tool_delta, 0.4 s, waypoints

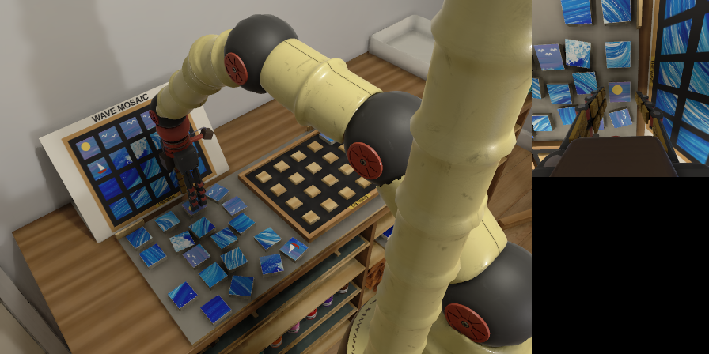R -242 870 822, 1 100 0, -63 0 78, 59. Base. Camera 940, -3 70 71, 100 5 0

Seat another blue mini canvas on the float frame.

R498498530500500502500 B500500500
